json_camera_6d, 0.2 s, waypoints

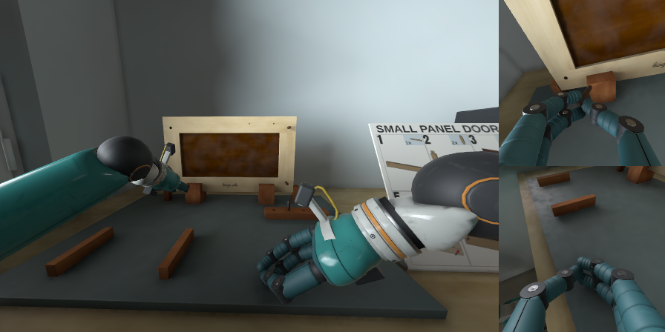R 30 159 247, -68 58 44, 43 -18 89, 0, tips 0 -7 144, 12 2 146, -12 2 143. L -216 59 484, -10 30 95, 95 30 1, 0, tips 0 8 144, 12 -9 146, -12 -2 144. Base. Head 3 10. Camera 236, 0 -98 -18
{"right": {"position": [0.030, 0.159, 0.247], "rotation": [-0.592, -0.796, 0.127, 0.427, -0.177, 0.887], "gripper": 0.000, "thumb": [0.000, -0.007, 0.144], "index": [0.012, 0.002, 0.146], "middle": [-0.012, 0.002, 0.143]}, "left": {"position": [-0.216, 0.059, 0.484], "rotation": [0.281, -0.907, 0.312, 0.954, 0.299, 0.008], "gripper": 0.000, "thumb": [0.000, 0.008, 0.144], "index": [0.012, -0.009, 0.146], "middle": [-0.012, -0.002, 0.144]}, "base": [0.000, 0.000, 0.000], "head": [0.049, 0.180]}

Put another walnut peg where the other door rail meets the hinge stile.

{"right": {"position": [0.031, 0.175, 0.247], "rotation": [-0.605, -0.783, 0.147, 0.427, -0.162, 0.890], "gripper": 0.000, "thumb": [0.000, -0.007, 0.143], "index": [0.012, 0.002, 0.146], "middle": [-0.012, 0.004, 0.146]}, "left": {"position": [-0.235, 0.062, 0.489], "rotation": [0.126, -0.937, 0.325, 0.980, 0.169, 0.107], "gripper": 0.000, "thumb": [0.000, 0.001, 0.141], "index": [0.012, 0.003, 0.141], "middle": [-0.012, 0.001, 0.142]}, "base": [0.000, 0.000, 0.001], "head": [0.047, 0.180]}
